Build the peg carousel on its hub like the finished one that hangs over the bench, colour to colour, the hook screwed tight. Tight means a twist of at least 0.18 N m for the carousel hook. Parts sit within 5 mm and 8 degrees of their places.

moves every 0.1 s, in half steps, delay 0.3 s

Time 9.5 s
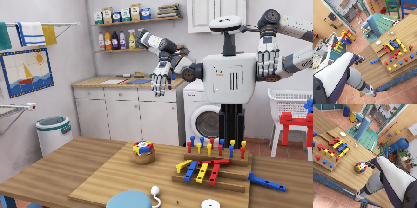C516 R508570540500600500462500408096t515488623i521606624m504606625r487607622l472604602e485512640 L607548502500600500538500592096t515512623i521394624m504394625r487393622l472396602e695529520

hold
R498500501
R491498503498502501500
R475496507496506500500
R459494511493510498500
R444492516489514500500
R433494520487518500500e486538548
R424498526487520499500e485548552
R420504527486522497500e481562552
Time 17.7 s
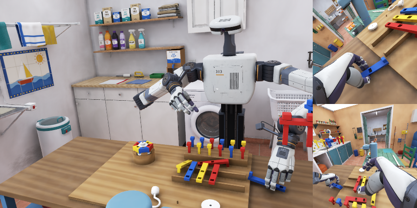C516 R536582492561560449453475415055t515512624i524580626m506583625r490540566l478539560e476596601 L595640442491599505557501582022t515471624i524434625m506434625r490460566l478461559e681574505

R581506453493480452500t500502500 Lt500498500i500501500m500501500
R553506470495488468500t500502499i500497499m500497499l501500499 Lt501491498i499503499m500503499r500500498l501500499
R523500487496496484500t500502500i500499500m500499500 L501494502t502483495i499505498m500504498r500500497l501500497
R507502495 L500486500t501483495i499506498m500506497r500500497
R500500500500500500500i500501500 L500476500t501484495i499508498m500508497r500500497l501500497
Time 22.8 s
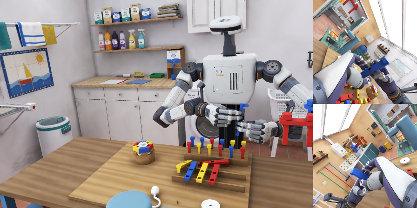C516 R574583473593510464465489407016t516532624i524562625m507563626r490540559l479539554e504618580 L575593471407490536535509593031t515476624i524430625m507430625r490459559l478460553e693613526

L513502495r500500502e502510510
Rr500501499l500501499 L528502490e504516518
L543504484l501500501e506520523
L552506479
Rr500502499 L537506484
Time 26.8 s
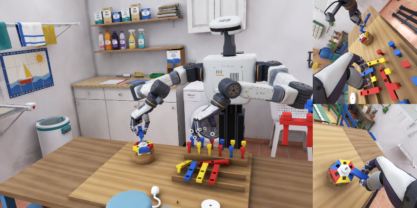C516 R475613521498600500401498487016t516532624i524562625m506562626r490543556l478541551e472582600 L543609482498598478598497480033t515477624i524429625m507430625r490460566l479461560e642578502

L492540501
L501518497
L502506499500500500500
hold
hold
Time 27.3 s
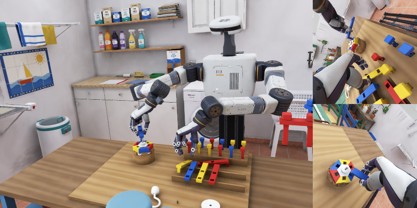C516 R475613521498600500401498487016t516531624i524562625m506562625r490543556l478541551e472582600 L524626485488595471588497453033t515477624i524429625m507430625r490460566l479461560e627584507

hold
R500502500497498497500
R501506502494496496500 L500500500
R499508503494498496500
R500508500
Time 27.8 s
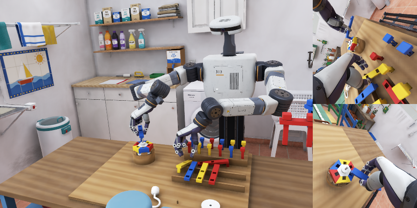C516 R475613521498600500401498487016t516531624i524562625m506562625r490543556l478541551e472582600 L524627485488595471588497453033t515477624i524429625m507430625r490460566l479461560e627585507

R498508501
R500506500
R500504500
R502504499
R502504499
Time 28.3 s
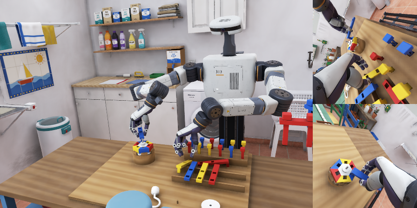C516 R475615521500600497401500486016t516531624i524562625m506562625r490543556l478541551e471583603 L524627485488595471588497453033t515477624i524429625m507430625r490460566l479461560e627585507

hold
R500502500
hold
hold
hold
R500504500 L500508500
